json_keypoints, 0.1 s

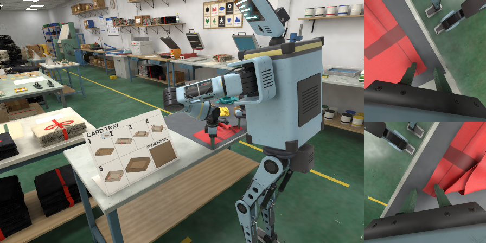R 287 -157 815, 2 1 -100, 69 72 3, 44. L 278 166 815, 1 -2 -100, -70 71 -2, 44. Base. Camera -513 1046 1474, 71 -58 -40, -65 -76 -5
{"right": {"points": [284.6, -158.9, 934.7, 265.4, -180.6, 813.9, 309.5, -134.1, 815.6]}, "left": {"points": [277.1, 168.6, 935.2, 255.4, 188.5, 814.5, 300.5, 142.9, 816.0]}, "base": [0.0, 0.0, 0.000]}

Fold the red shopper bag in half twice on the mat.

{"right": {"points": [284.1, -159.6, 929.8, 265.3, -180.6, 808.9, 309.5, -134.3, 810.9]}, "left": {"points": [277.8, 168.4, 932.3, 255.4, 188.5, 811.8, 300.6, 142.6, 812.9]}, "base": [0.0, 0.1, 0.000]}
